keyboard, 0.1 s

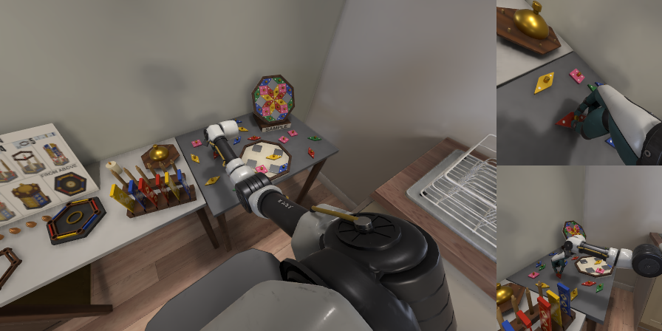R -156 619 622, -2 100 2, -67 -3 74, 1, tips 15 33 124, 17 56 126, 6 44 65, -10 41 58, -21 40 52. Base. Camera 1433, 2 76 64, 100 -2 0

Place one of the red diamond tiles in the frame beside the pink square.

> d4 r9 s1 x1 ring 0 1 -1
